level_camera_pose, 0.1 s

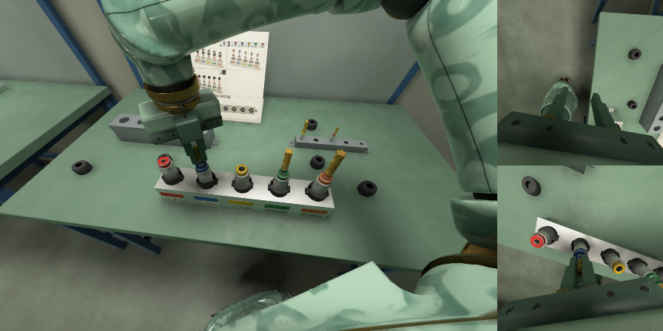R -103 252 228, 0 100 0, 90 0 44, 9. L -472 170 89, 0 100 1, 30 -1 96, 43. Base. Camera 418, 0 78 63, 100 0 0
R474563307500600500590500544009 L382543272500600501530499596043 B500500500

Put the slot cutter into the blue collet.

R474563307500600500590500544027
